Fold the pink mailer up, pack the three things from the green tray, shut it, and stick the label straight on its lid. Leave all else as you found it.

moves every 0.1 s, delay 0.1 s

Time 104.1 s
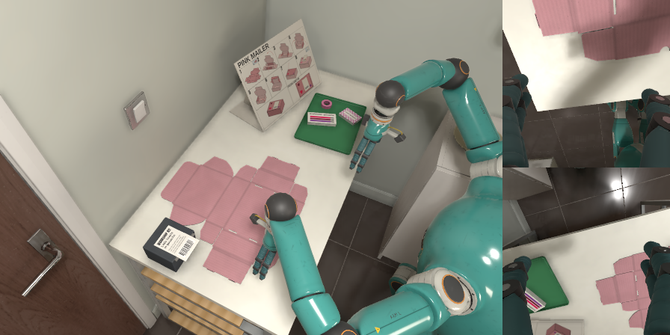C551 R594717437500600500438500422126t500425646i512574647m488574647e655674479 L520738363500600501562499578126t500575645i512426647m488426647e545692293

hold
R500497500e497504502 L500497500
R501491500e492508505 L500491500e498500500
R500484499e489506506 L500483500500500501500e497497501
R500477499501500501500e489501503 L500477499e497491501
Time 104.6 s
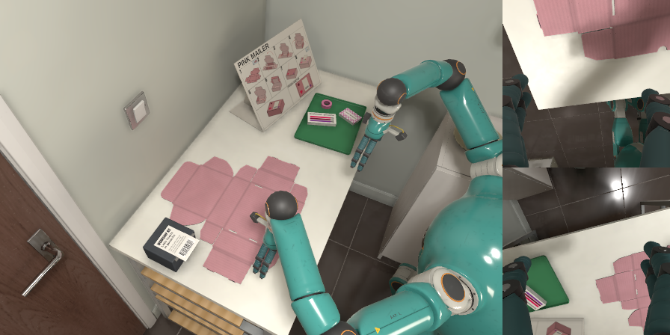C551 R594715437500600500438500421126t500425646i512574647m488574647e653675480 L520736363500600501562499578126t500575645i512426647m488426647e545692293

R500472500e489497500 L500471499e498488502
R501476500e493494499 L500475500e498488502
R500480500e495491499 L500479501e499487501
R500479500e496488498 L500479500500500500500e500485501
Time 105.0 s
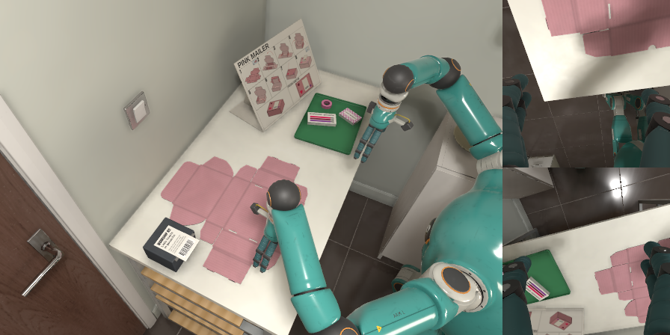C551 R594703437499600501438500421126t500425646i512574647m488574647e649674480 L520724363499600501562500578126t500575645i512426647m488426647e544687294

R500478499e497487497 L500478500e500484500
R500480500e498487498 L500480500500500501500e500484500
R500479500e498487497 L500478500e500484501
R500479500e498487496 L500479500500500500500e500484502
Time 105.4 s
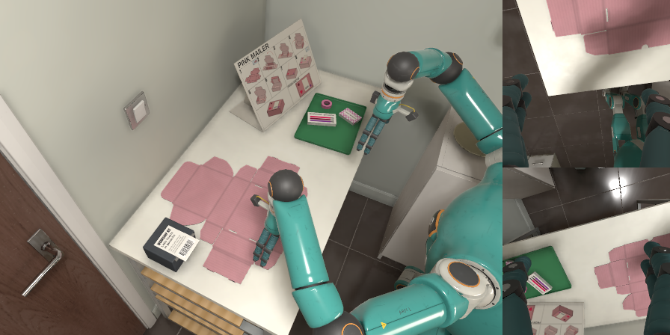C551 R594694437499600501438500421126t500425646i512574647m488574647e648669479 L520715363499600501562500578126t500575645i512426647m488426647e544680294

R500483500e498489496 L500483500e500485503
R499490501e501491497 L499490500499500499500e501488501
R498498501499500499500 L499499501e498497503
R498503501 Le498503501
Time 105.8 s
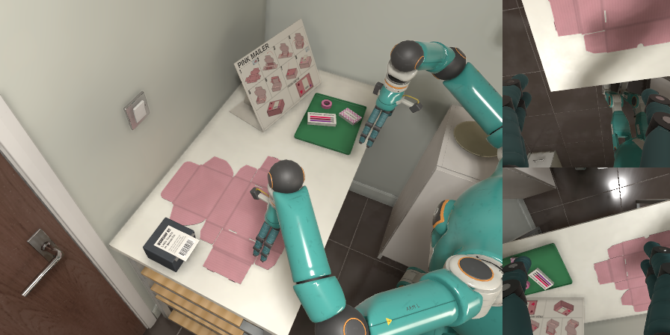C551 R594687437499600501438500422126t500425646i512574647m488574647e647664478 L520708363500600501562500579126t500575645i512426647m488426647e544674295

hold
hold
hold
hold
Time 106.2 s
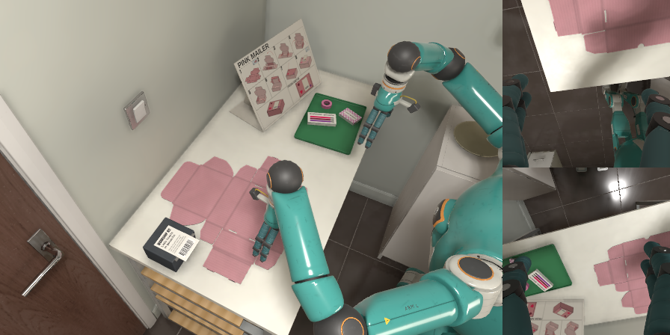C551 R594689437500600500438500421126t500425646i512574647m488574647e647664478 L520709363500600501562500579126t500575645i512426647m488426647e544675296

B499504504
B498510510
L499500498 B497518518
B495524525
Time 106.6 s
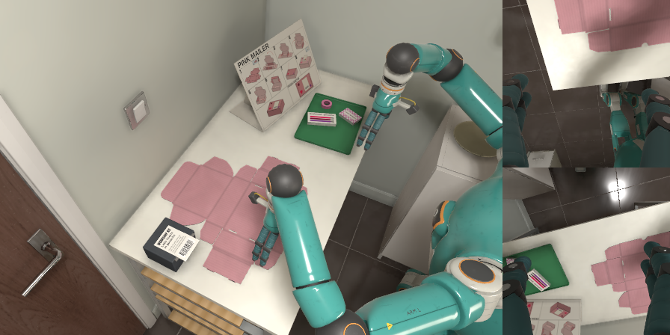C551 R591688434500600500440499420126t500425646i512574647m488574647e645664476 L519709358500600500560500580126t500575645i512426647m488426647e544675292

B494529531
B494532533
B494532533
B494530531
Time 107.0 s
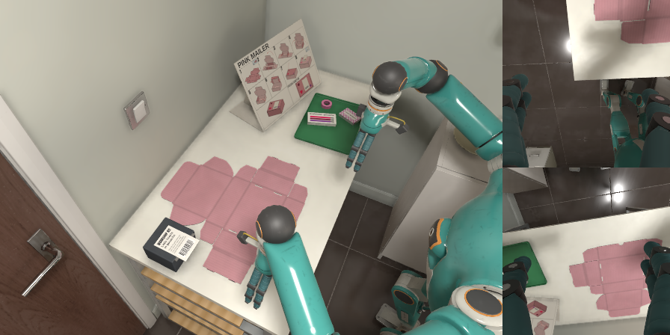C551 R579688414500600500447500415126t500425646i512574647m488574647e630664463 L514709333500600501553500585126t500575645i512426647m488426647e545675271

B494527528
B495522523
B497514515
B499506507
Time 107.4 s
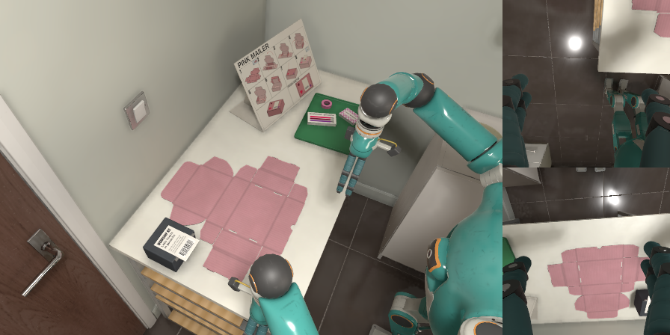C551 R571688398500600500453500412126t500425646i512574647m488574647e616664448 L511709312500600501547499588126t500575645i512426647m488426647e547675250

hold
R501500503
hold
hold
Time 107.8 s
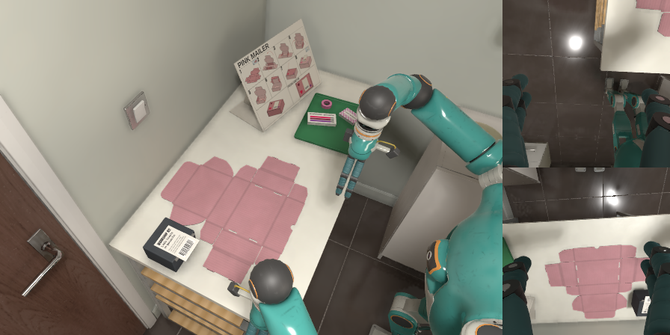C551 R570688396500600500454500411126t500425646i512574647m488574647e614664446 L511709309500600501546500589126t500575645i512426647m488426647e548675247

hold
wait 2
Lt500501500i500499500m500499500
Lt500507497i500493497m500493497
Lt500516490i500483491m500483491
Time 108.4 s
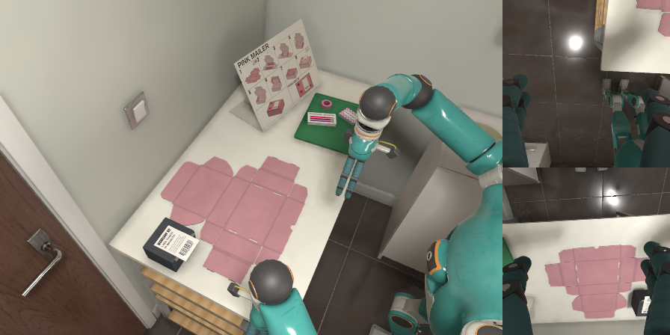C551 R569688396500600500454500411126t500425646i512574647m488574647e614664446 L511709309500600501546500589126t500575645i512426647m488426647e548675247

Lt500523483i500476485m500476485
Lt500522482i500478484m500478484
hold
Lt500506494i500493494m500493494
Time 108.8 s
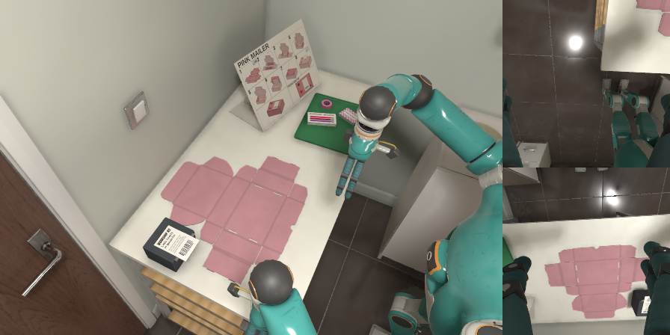C551 R569688396500600500454500411126t500425646i512574647m488574647e614664446 L511709309500600501546500589126t500596632i512405635m488405635e548675247

hold
hold
Rt500499499i500501499m500501499
Rt500493496i500508496m500508496
Rt500483490i500518491m500518491
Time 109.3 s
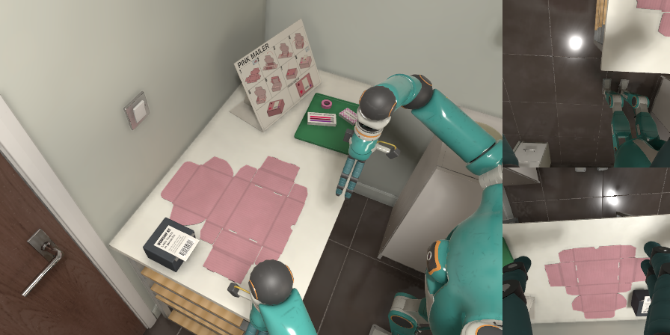C551 R569688396500600500454500411126t500425645i512574646m488574646e614664446 L511709309500600501546500589126t500602626i512398629m488398629e548675247

Rt500477483i500524485m500524485
Rt500479483i500522485m500522485
hold
hold
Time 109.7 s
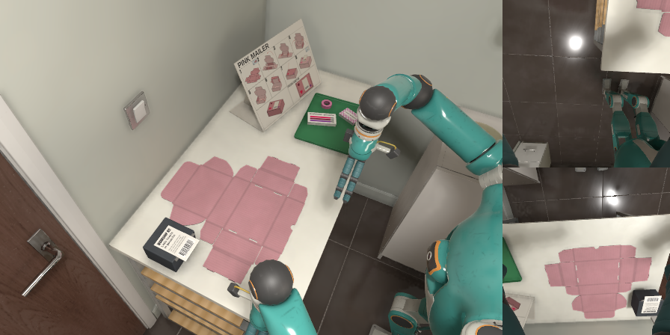C551 R569688396500600500454500411126t500404631i512595634m488595634e614664446 L511709309500600501546500589126t500602626i512398629m488398629e548675247

hold
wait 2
R498501500500500501500
R494502501500501502500
R489504502499503504500
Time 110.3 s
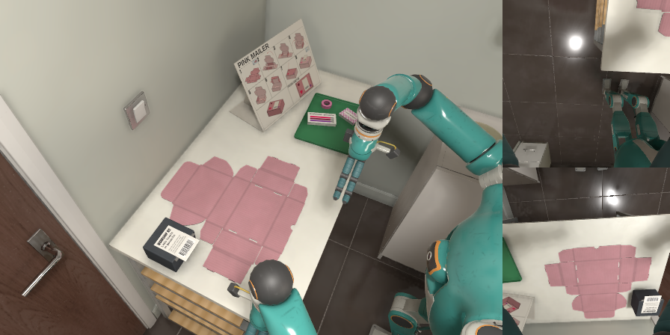C551 R569688396499600500454499411126t500399626i512602629m488602629e614664446 L511709309500600501546500589126t500602626i512398629m488398629e548675247

R483506503499504506500
R478507504499505508500e502500502
R473508506499505510500e503500503
R468508509499506513500e503502504
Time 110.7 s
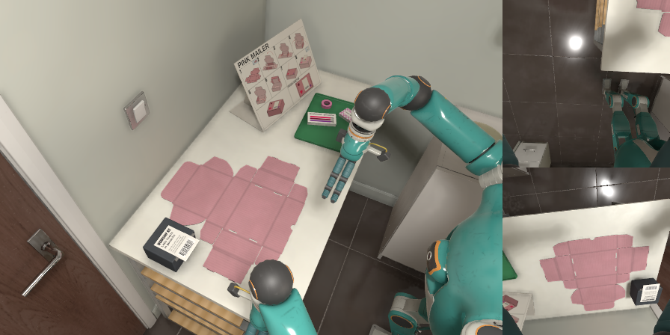C551 R562691397491600499450494414126t500399626i512602629m488602629e614665447 L511709309500600501546500589126t500602626i512398629m488398629e548675247

R463510512500506515500e503505505
R459509516501506516500e503506505
R456508520502506518500e503506505
R454506524503505521500e503508506
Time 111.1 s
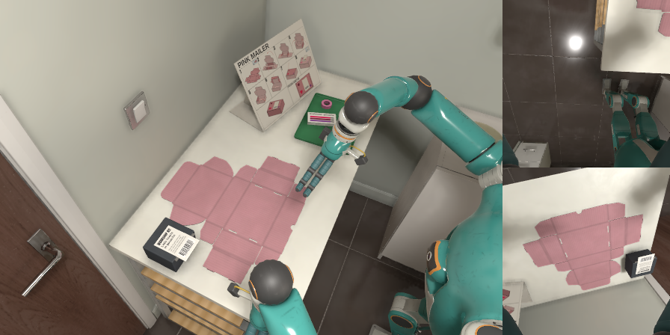C551 R546694402471596500445483418126t500399626i512602629m488602629e615667448 L511709309500600501546500589126t500602626i512398629m488398629e548675247

R452503528505504522500e505507507
R451502532507503523500e505508507
R452498535509501525500e506508508
R454495536511499525500e506509508
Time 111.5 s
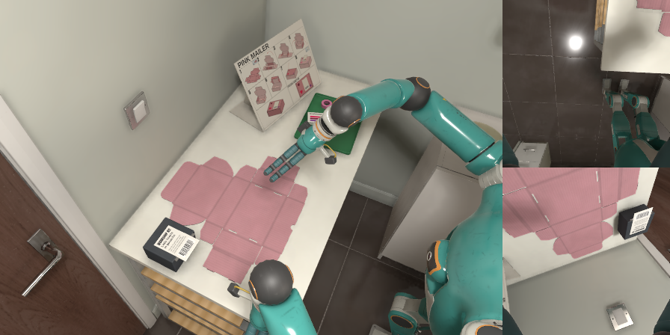C551 R525696413444582508447471420126t500399626i512602629m488602629e616670450 L511709309500600501546500589126t500602626i512398629m488398629e548675247

R457493536514497525500e507508508
R461490534517494525500e507509508
R467490530520491523500e507510508
R472492526522488521500e507510508
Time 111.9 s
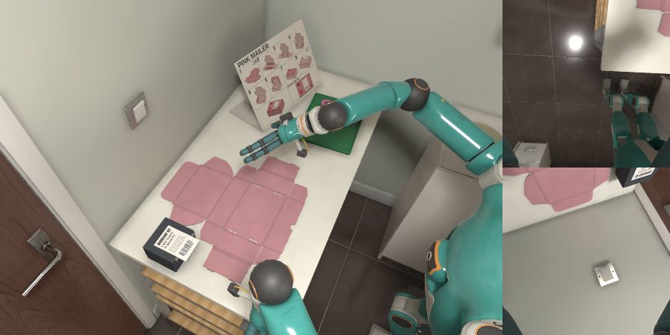C551 R505692428418554518462470413126t500399626i512602629m488602629e618673453 L511709309500600501546500589126t500602626i512398629m488398629e548675247

R477495519524485519500e509511509
R484502511526482516500e509512509
R490508503528480513500e508510508
R496512494530478510500e506507506
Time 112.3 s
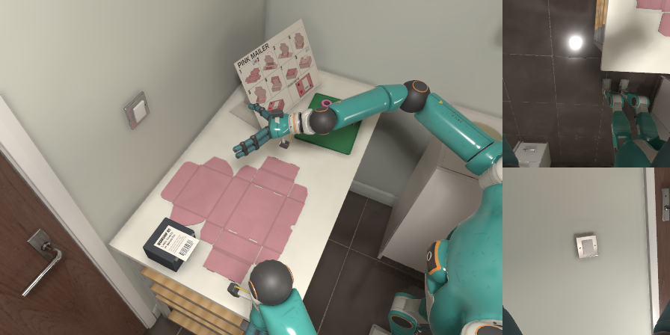C551 R495690436403523512487496401126t500399626i512602629m488602629e621677457 L511709309500600501546500589126t500602626i512398629m488398629e548675247

R499511485533477508500e505505504
R501504477535478507500e502499501
R503505473537479505500e500496499
R505508472538480504500e500496499
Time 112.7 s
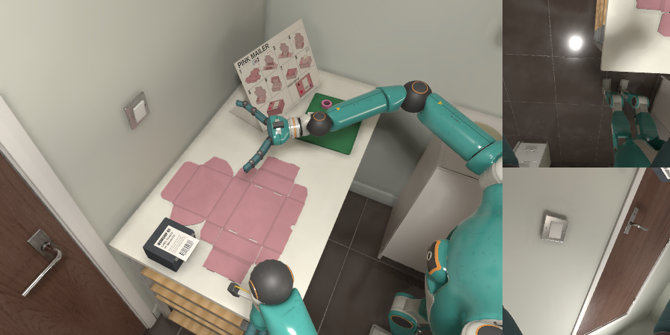C551 R494693430401511487516542411126t500399626i512602629m488602629e623679459 L511709309500600501546500589126t500602626i512398629m488398629e548675247

R507512474537480504500e499493498
R510522479537480501500
R512527483540480499500
R513530490538482498500
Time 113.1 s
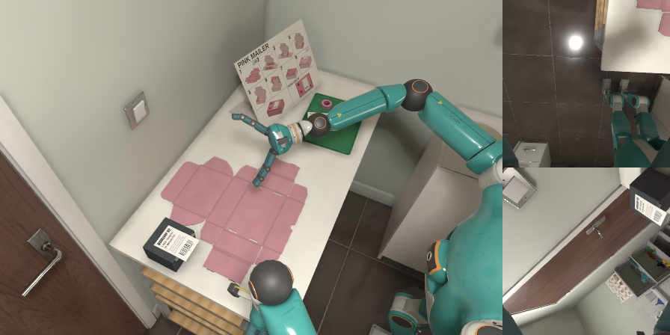C551 R497699419408518466533582453126t500399626i512602629m488602629e623676458 L511709309500600500546500589126t500602626i512398629m488398629e548675247

R513533497536483497500
R514534504535484496500e500497499
R514533510534486495500e500497499
R514532516532488494500e499494498
